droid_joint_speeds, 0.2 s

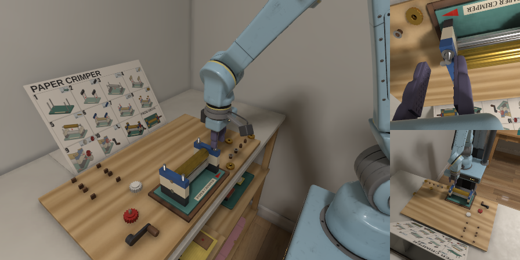R joints -18 17 -11 125 -6 44 -9, 439 57 944, 1 0 -100, -1 100 0, 31. Torso joints 478. Camera 207 479 1277, 50 -69 -52, -81 -59 2

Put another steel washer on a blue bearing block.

[0.08, -0.25, -0.05, -0.12, -0.21, 0.44, -0.19, 0.57, -0.001]
